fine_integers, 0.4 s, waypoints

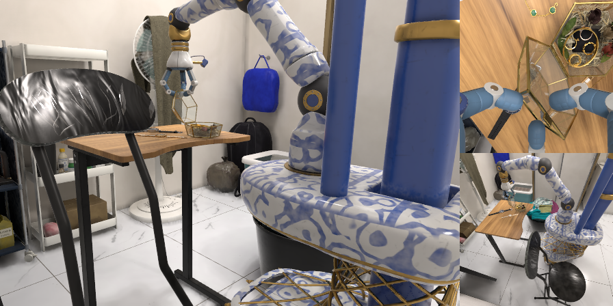R 593 -3 818, -2 1 -100, -64 77 1, 30, tips 0 -23 132, 20 11 132, -19 12 132. Base. Camera -337 757 875, 66 -72 -21, -74 -68 2
59252,-306,81753,10611,-29440,-166,2970,0,-2323,13216,1961,1127,13235,-1950,1163,13231,0,0,0

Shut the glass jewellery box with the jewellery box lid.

56290,-790,82921,11158,-30928,404,3450,0,-2521,13214,2161,1227,13235,-2150,1263,13231,-8,4,0
